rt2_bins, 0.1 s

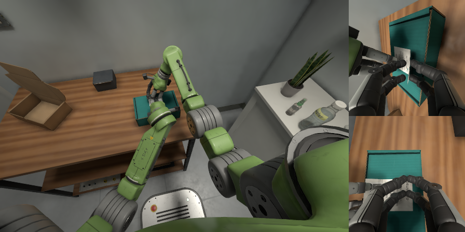R 622 -3 896, 0 47 -88, 100 5 3, 0, tips 19 -6 146, 18 7 146, -18 4 145, -18 -9 145. L 537 -22 903, 74 3 -67, -67 -2 -74, 7, tips 19 13 145, 18 -9 143, -18 -10 143, -18 12 145. Base. Head -12 56. Camera 100 -15 1469, 54 -12 -83, -21 -98 0

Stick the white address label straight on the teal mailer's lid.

0 128 128 128 128 128 128 255 128 128 128 128 128 128 128 128 128 128 128 128 128 128 128 128 128 128 242 128 128 128 128 128 128 128 128 128 128 128 128 128 128 128 128 128
